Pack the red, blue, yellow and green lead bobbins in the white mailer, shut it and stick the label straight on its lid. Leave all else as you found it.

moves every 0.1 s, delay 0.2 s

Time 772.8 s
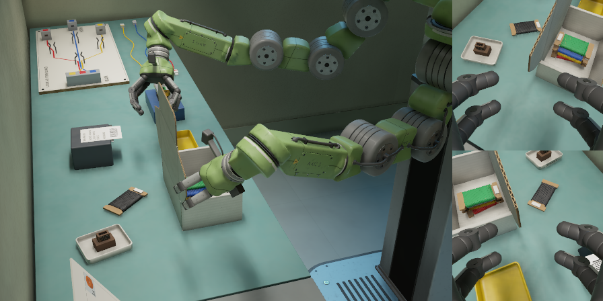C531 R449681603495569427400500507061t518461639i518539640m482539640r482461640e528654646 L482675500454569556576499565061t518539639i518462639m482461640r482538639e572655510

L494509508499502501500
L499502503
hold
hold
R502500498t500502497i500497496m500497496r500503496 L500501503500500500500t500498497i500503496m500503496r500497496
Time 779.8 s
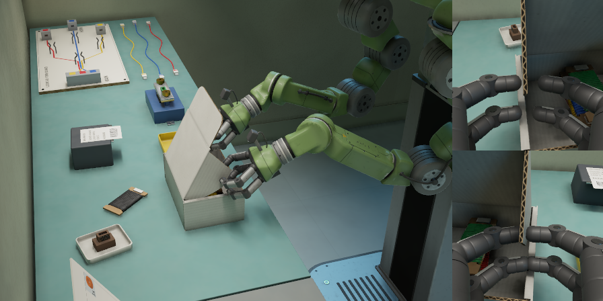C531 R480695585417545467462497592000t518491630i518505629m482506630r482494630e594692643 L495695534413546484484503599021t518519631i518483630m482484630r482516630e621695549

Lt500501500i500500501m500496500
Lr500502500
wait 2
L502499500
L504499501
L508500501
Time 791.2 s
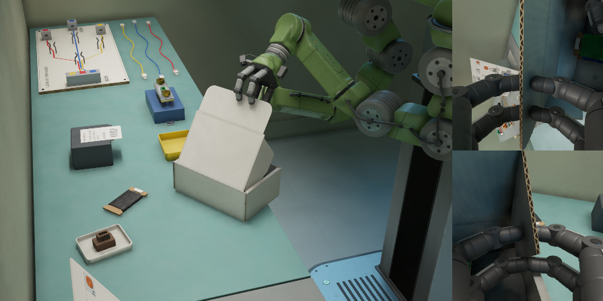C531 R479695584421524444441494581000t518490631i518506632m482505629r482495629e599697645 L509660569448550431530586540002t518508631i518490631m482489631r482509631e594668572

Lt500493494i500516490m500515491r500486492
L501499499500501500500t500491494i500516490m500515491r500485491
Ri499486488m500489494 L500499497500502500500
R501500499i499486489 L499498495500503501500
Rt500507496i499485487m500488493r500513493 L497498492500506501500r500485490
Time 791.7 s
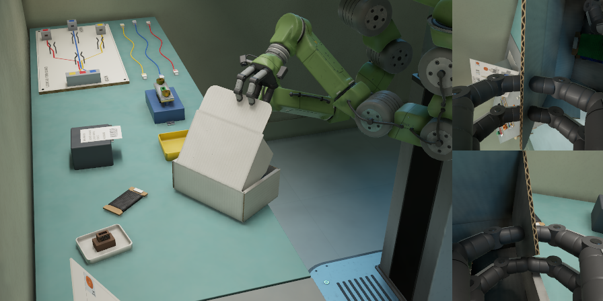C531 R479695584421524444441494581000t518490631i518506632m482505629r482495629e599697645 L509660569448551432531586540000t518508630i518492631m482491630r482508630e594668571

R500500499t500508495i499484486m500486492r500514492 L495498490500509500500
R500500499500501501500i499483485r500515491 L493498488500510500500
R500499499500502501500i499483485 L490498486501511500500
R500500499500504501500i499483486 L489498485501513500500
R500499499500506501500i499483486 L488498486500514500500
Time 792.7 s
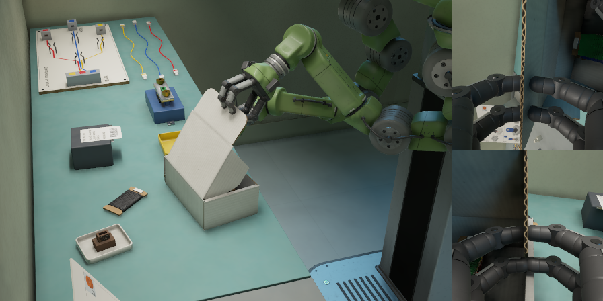C531 R477695584415524453451495587000t518492631i518506631m482505629r482494629e599696645 L498660557426554460548584526000t518508630i518492631m482491630r482508630e600673559

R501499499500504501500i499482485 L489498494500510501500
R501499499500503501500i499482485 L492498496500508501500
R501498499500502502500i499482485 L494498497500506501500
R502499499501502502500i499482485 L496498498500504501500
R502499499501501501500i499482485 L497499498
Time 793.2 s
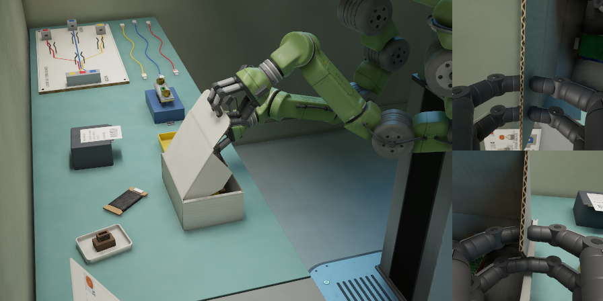C531 R476695584411524460458495591000t518492631i518506631m482505629r482494629e598696645 L491660554420555474552584517000t518508630i518492631m482491630r482508630e599673555

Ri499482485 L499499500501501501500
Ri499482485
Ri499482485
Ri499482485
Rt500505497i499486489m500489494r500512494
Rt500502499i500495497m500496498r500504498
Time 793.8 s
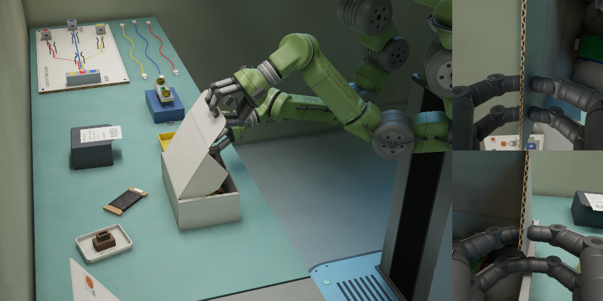C531 R476695584411524462460495591000t518492631i518507631m482505629r482494629e598696645 L490659554420555477553584515000t518508630i518492631m482491630r482508630e599673554

Rt500499500i500501500m500501500r500500501
Rr500499500
Rt500498500i500502500m500501500r500498500
Rt500497499i500502499m500501499r500498499
Rt500494499i500507499m500506499r500495499
Ri500508499m500507500r500494500
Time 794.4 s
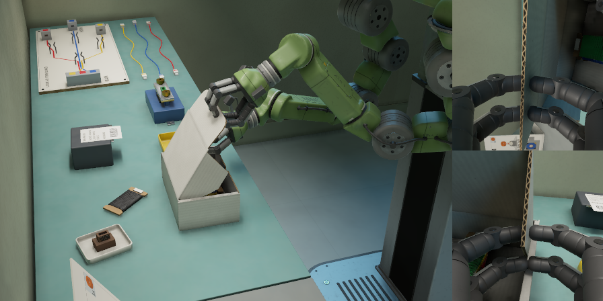C531 R477695584411523462459494591003t518490632i518509632m482507630r482492630e598697645 L490659554420555477553584515000t518508630i518493631m482491630r482508630e598673554

Rt500498500i500505499m500506501
Rr500497501
Ri500499500m500502501r500498501 L501499500i500514491m500513492r500484490
hold
R502499501 L500498500e497502501
R504500501e500501500 L499498499e493504501
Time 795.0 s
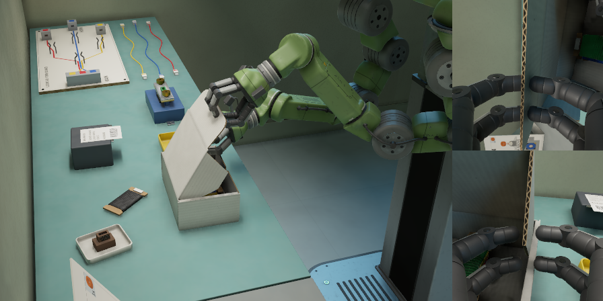C531 R477695584411523462459494591014t518485631i518516630m482514630r482486630e598697645 L490659554420555477553584516000t518508630i518493631m482492630r482508630e598673554

R506501501e504498503 L498497499e493503501
R506500501e505497503 L498496499e494501501
R505500501e503500502 L499497500
L500498500
hold
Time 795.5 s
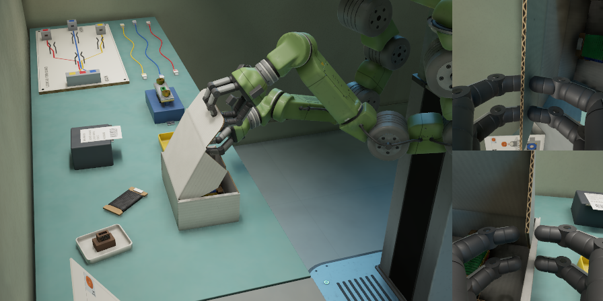C531 R478695584411523462459494591013t518485631i518515631m482515630r482485631e600696646 L488659553420555477553583516000t518508630i518492631m482491630r482508630e596674555

R501499500
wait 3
L501498500
R502499501
hold
hold
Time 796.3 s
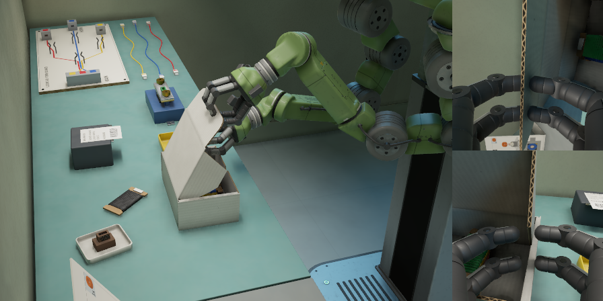C531 R479695584411523461459494591013t518485631i518515631m482515630r482485631e600697646 L488658553420555477553583516000t518508630i518492631m482491630r482508630e595674555

hold
R500497500t500505500i500495500m500495500r500505500 Lt501491494r500484489
R499496500
R499497501t500505500i500495500m500495500r500505500
Rt500504500i500495500m500495500r500505500
R501499500t500504500i500495500m500495500r500505500
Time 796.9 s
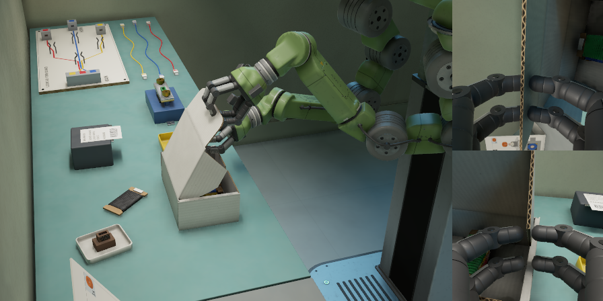C531 R479694585411523461459494591005t518490631i518511631m482511630r482489631e600696646 L488658553420555477553583516000t519508630i518492631m482491630r482508630e595674555

Rt500504500i500500499m500495500r500505500
Rt500500499i500497498m500498499r500502499
Rt500504496i500490494m500493495r500507494 L501499501
Rt500507494i500485491m500488491r500513491
Rt500508494i500484490m500486491r500514490
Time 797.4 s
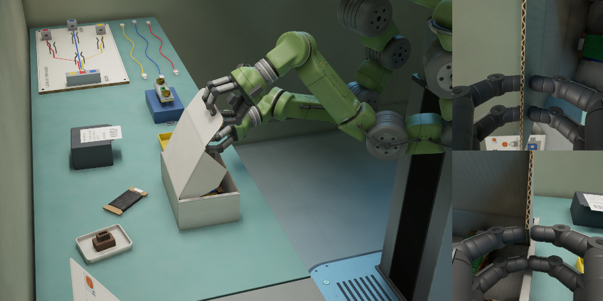C531 R479694585411523462459494591001t518493631i518509631m482507631r482493631e600696646 L488658553420555477553584516000t519508630i518492631m482491630r482508630e595674555

Rt500509494i500484490m500486491r500514491
R502499500 L504501501
R502500500i500484490 L506503502
R503501500 L508507503499500501500
L509510503499500502500
R502500499 L510514503499500506500
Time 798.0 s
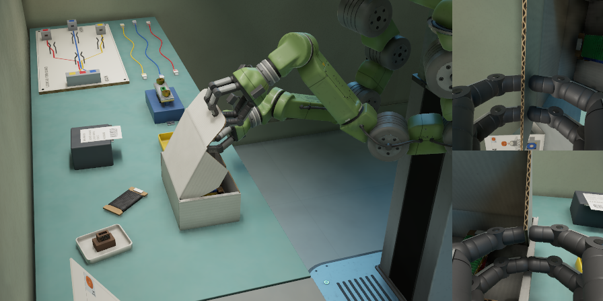C531 R479694585411523462459494591000t518493630i518508630m482506630r482494630e600696646 L490659554420555477552584515000t519508630i518492631m482492630r482508630e596675555

L510517503498500509500
R501499500 L509518503497500510500
L506519502496500510500t499493495i500514492m500512494r500484488
L504521501496500511500
L503522501496500511500
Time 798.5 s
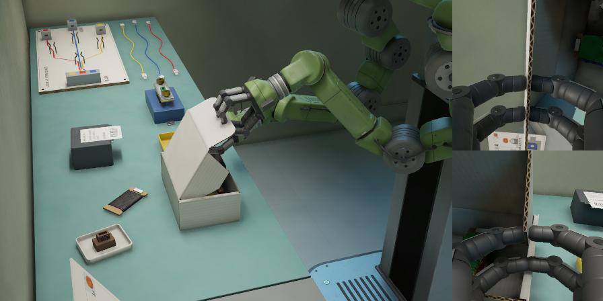C531 R479696585411523462459494591000t518493630i518508631m482506630r482494630e600697647 L494665555413542475541591513000t519507629i518493630m482492629r482507629e607683553

L501522500497500509500
L499522500497500508500
L498521500497500506500
L496521499498500503500
L495519499499500501500
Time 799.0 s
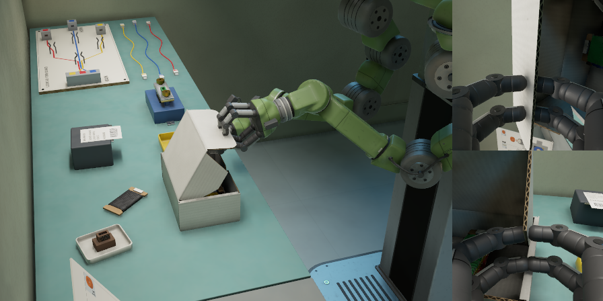C531 R479695585411523462459494591000t518493631i518508631m482506630r482494630e600697646 L494673555407523473522597507001t518508631i518491630m482491629r482508631e617692550

L495517499499500500500t501490492i500515493m500512495r500481484
L496515499
L497512499499500499500
L498510499t500489491i500515495m500512497r500480483
hold
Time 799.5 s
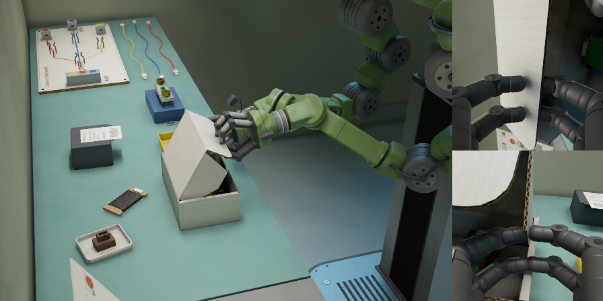C531 R479695585411523462459494591000t518493631i518508631m482506630r482494630e600697646 L491678554405518473517598506004t519510632i518490629m482491628r482510632e619695550

hold
Lt500491493i500511498m500508499r500484487
Lt500497498i500504499m500503500r500494496
Lt500501500i500501500m500501500r500501500
Lt500501499i500499500m500499500
Lt500502499i500499500m500498500r500501499
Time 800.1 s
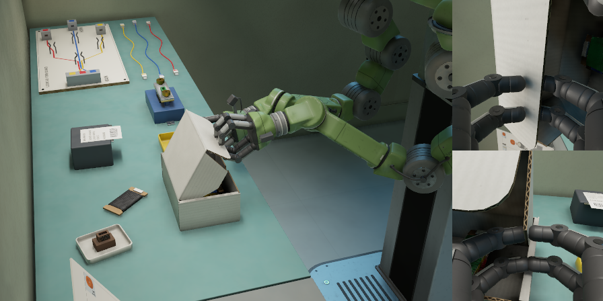C531 R479695585411523462459494591000t518493630i518508631m482506630r482494630e600697646 L491679554405517473517598506005t519511633i518490629m482490628r482510633e619695550

Lt500502499i500498500m500498500r500501499
Lt500506499i500495500m500495500r500506498
Lt500510499i500489501m500487501r500512498
Lt500513499i500481501m500480501r500515498
Li500481501m500480501r500511499
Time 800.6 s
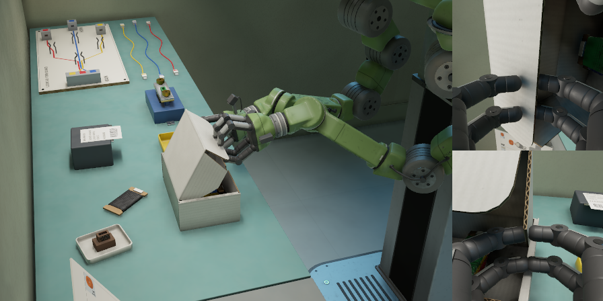C531 R479695585411523462459494591000t518493630i518508631m482506630r482494630e600697647 L491680554406519473518598505013t519515632i518485629m482486629r482514633e619695550

Li500485501m500493501
Li500492500m500501501r500502500
Lt499500499i500500501m500506501
Li500508501m500506501
Li500509500m500506500
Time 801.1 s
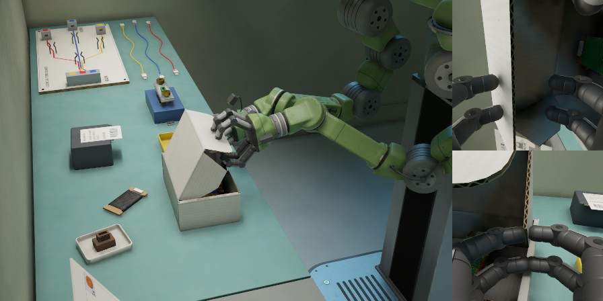C531 R479695585411523462459494591000t518493630i518508631m482506630r482494630e600696646 L491680554406519473518598505049t519528631i518463630m482467630r482528631e619695550

L503499501i500507500m500506500
L507498502501500498500
L509497503501501497500i500503500m500505499
L510495503501501498500
L510495503501501497500i500501500
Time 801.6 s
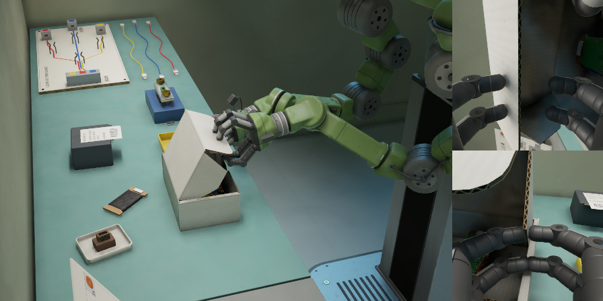C531 R479695585411523462459494591000t518493630i518508631m482506630r482494630e600697647 L492680555406520473520598506040t518528630i518471631m482471631r482528631e620695550

L510494503501501496500
L511494504501500495500
L512493504502500494500m500502499
L512490504503500492500
L510487504503500489500m500501499
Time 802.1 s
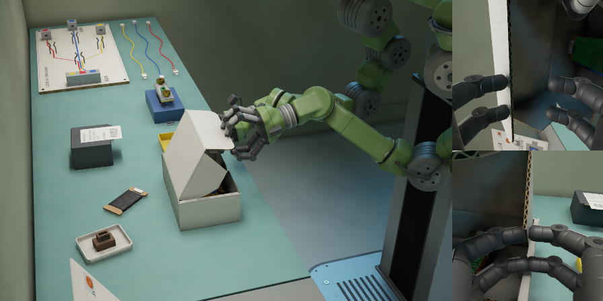C531 R479695585411523462459494591000t518493630i518508631m482506630r482494630e600697647 L498678557407527475526596507039t518527630i518473631m482473631r482528631e622693549

L505484504503500487500
L500482503504500487500m500498500
L497482501504500487500
L496482501504500486500m500498501
L494482501504500486500e465476510
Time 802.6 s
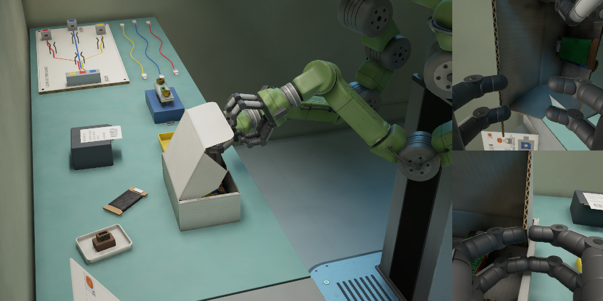C531 R479695585411523462459494591000t518493630i518508631m482506630r482494630e600697647 L501671559415547477545588512039t518527630i518473631m482474630r482528631e614686552

Rt501509494i499484489 L493483501504500486500e461478509
Re501499500 L493484501504500485500e461476508
Re500502500 L494485501503500485500e464472506
Re500503500 L493486501503500485500e467470504
L492487501504500486500
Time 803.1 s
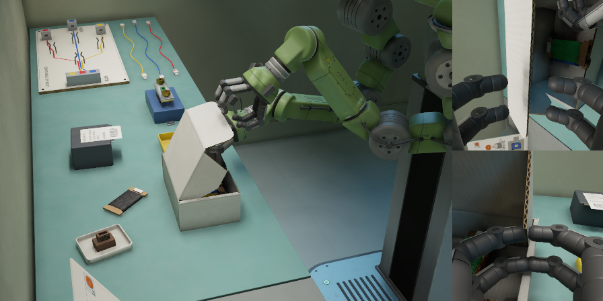C531 R479695585411523462460494591000t519493630i518508631m482506630r482494630e600696647 L498663559430569481566572518039t518527630i518473631m482472631r482528631e595673556

L492489500504500486500
L492491500504500486500
L491492500504500486500
Re500501500 L490493500504500487500e475472499
L491495500503500490500
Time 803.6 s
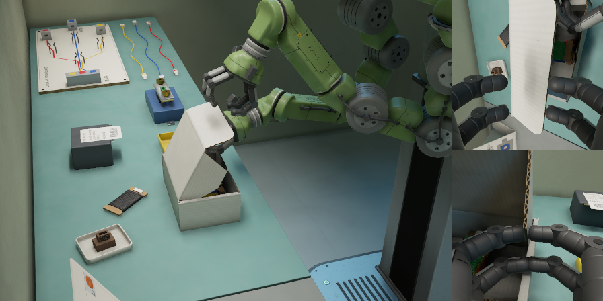C531 R479695585411523462459494591000t519493630i518508631m482506630r482494630e600697647 L494657560451586487583551523039t518527630i518473631m482472631r482528631e580655557

L493496499502500492500
hold
hold
hold
hold
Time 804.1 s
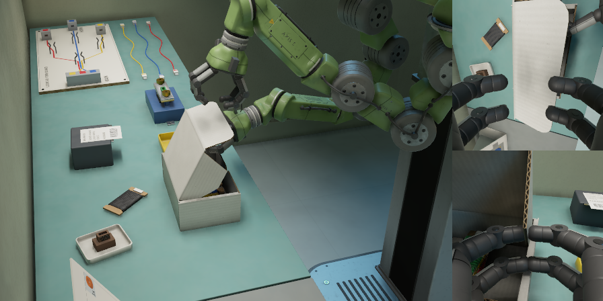C531 R479695585411523462459494591000t519493630i518508631m482506630r482494630e600697647 L490655560467594491591534525039t518527630i518473631m482472631r482528631e571642557

L494505499501501499500
L486510499501501498500
Re500501500 L481514498500500498500e486499499
L480516498500500498500
L488517501
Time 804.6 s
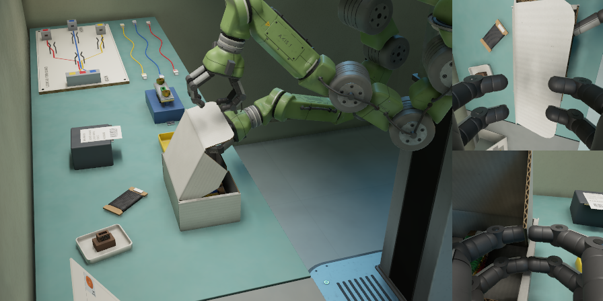C531 R479695585411523462459494591000t519493630i518508631m482506630r482494630e600697647 L487657560469595492591532524039t518527630i518473631m482472631r482528631e569642556

L497518505
L502517505501501500500
L503514502501501499500
L502514500501500498500
L501513500t501501501
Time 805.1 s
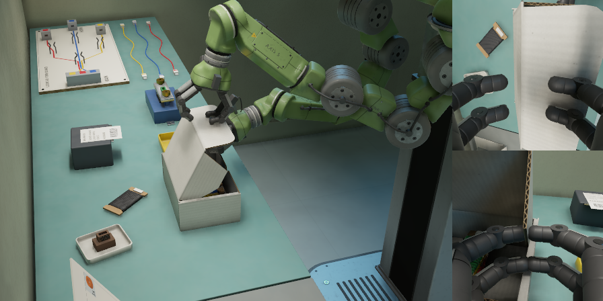C531 R479695585411523462459494591000t519493630i518508631m482506630r482494630e600697647 L481667561471595493592530524039t518527630i518473631m482472631r482528631e566645557

L500513499500500498500
L499512499500500497500r500501501
L498511499501500496500
L498511499502500496500t500501501
L497510499502500495500
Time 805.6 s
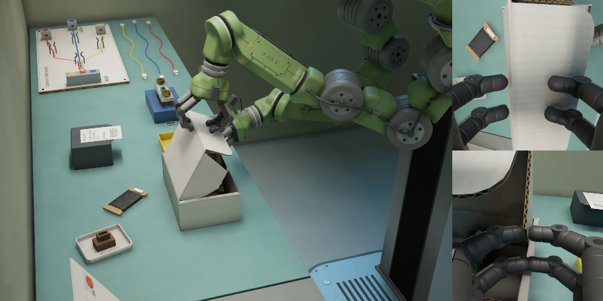C531 R479695585411523462459494591000t519493630i518508631m482506630r482494630e600697647 L481673561475597493594526524038t519527630i518473631m482472631r482526630e565647556

L497511499501500495500r500502502
L497510499501500495500
L498510499501500495500t499501501
L498509498501500496500
L498509498501500496500e491502498
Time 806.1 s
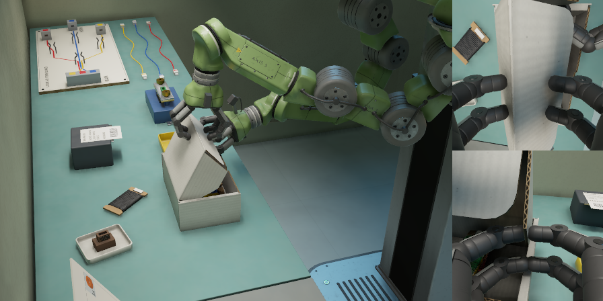C531 R479695585411523462459494591000t519493630i518508631m482506630r482494630e600697647 L480678561485599496596516525039t519527630i518472631m482472631r482528631e561644556

L499507499501500497500
L499506499501500498500m500501500
Lr500499499
L501503500500500499500t500499500i500502499m500502499
hold
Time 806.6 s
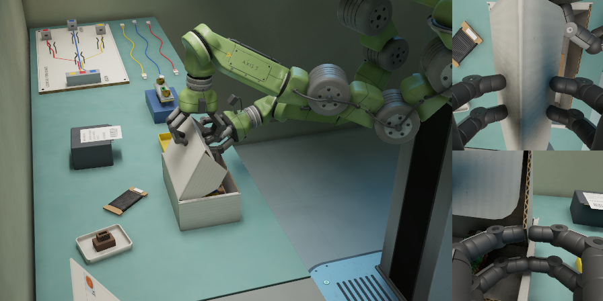C531 R479695585411523462459494591000t519493630i518508631m482506630r482494630e600698646 L478681560491600498596509525041t518529631i518471631m482471631r482529632e557643555

Rt499509494i501484489 Lt501498500
Rt499507495i501488492m500489493r500511493 Lt501498499i500503499m500503499r500497498
Rt500502499i500495498m500496498r500504498 Lt500496498i500506498m500506498r500493497
Rt500499500i500501500m500501500r500499500 Lt500494498i500509498m500509498r500490497
Rt501499500 L502501500r500491497
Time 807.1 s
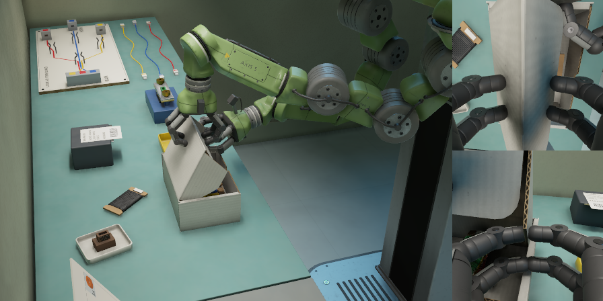C531 R479695585411523462459494591000t518493630i518508631m482506630r482494630e600698647 L478682560492600498596509525041t519529631i518471630m482472630r482528631e557643555

Rt500498500i500502500m500502500r500498500 Lm500508498r500494498
Rt500498500i500503500m500502500r500498500 Lt500500501i500504499m500504499r500498499
Rt500494500i500506500m500506500r500494500 Lt500501501i500502500m500501500r500499500
Rt500490500i500511500m500511500r500489500 Lt500502500i501500500r500501500
Rt500489500i500511500m500512501r500488501 Lt500502500i500499500m500499500r500501501
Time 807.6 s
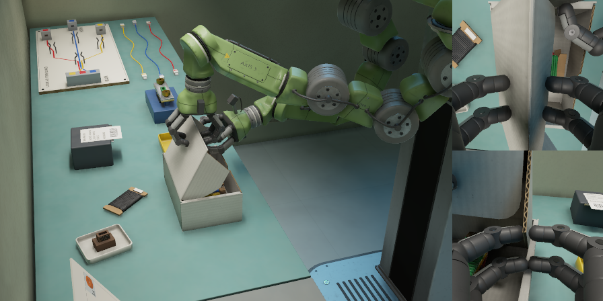C531 R479695585411523462459494591003t518490631i518510631m482508630r482492630e600698647 L478682560492600498596509525033t519524630i518475629m482475629r482524629e557643555

hold
Rr500495500 Lt500501500m500499500
Rm500502500 Lt500501500i500499500r500501500
Li500499501m500499501
Rm500501500
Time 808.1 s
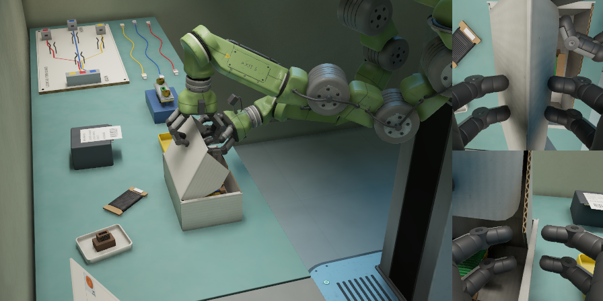C531 R479695585411523461459494591027t518478631i518522631m482521631r482479631e600698647 L478682560492600498596508525037t519527630i518474629m482474630r482526630e557643555

Lm500499501
R503499500
R507499502 Lt500500501
R512499504
R517499507
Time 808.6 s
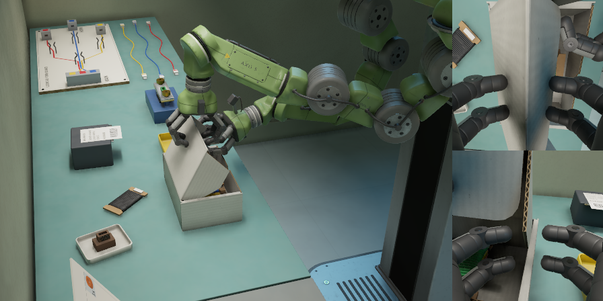C531 R479695585411523462459494591028t518478631i518522631m482522631r482478630e601698647 L478682560492600498596508525039t519528630i518473630m482473630r482528630e557643555

R523498512 Li500501499m500501499r500498500
R525496517501500500500 L501500500500500501500t500499499
R518491525507500501500 L503503500499500504500
R507485530513499502500 L506505501498500507500t500498499i500502500m500501500
R495483525516498501500 L509509502497500510500i500503500m500503500r500497500
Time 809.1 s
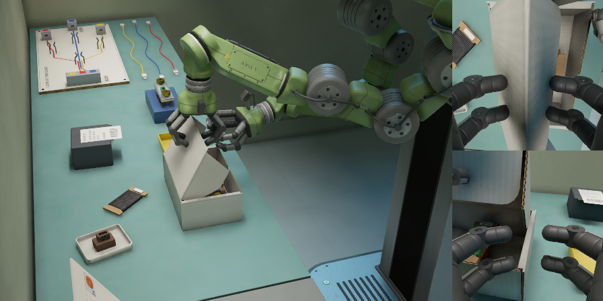C531 R489694591411524462459493591028t518478631i518522631m482522631r482478630e610696652 L478682560492600498596509525039t519528631i518473630m482473630r482528630e557643555

R485485517518497501500 L511511503497500512500t500498500i500504499m500504499r500496499
R477487512519496501500 L511513503497500513500
R473490510519495501500 L511514502496500514500m500503499r500497499
R470492508519495501500 L510514502496500514500t500499500i500503500r500498500
R467494507519495501500 L508513502496500513500i500502500m500501501r500499500
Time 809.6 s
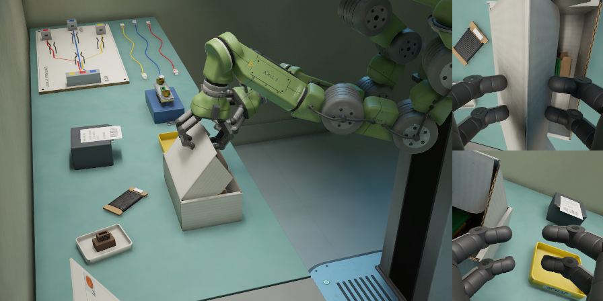C531 R485687603412532465455466583028t518478631i518522631m482522631r482478630e608693648 L482686561473596493593528524038t519527630i518473630m482473630r482527630e568659556

R464496507518494501500 L507513501496500513500i500501500m500500501
R461498507518494501500 L506514501497500512500t500500499
R459499507518494502500 L506513501498500509500t500501500r500500501
R458500506518494503500 L506511501498500505500i500500501
R459501506518494503500 L505507501500500497500r500499500
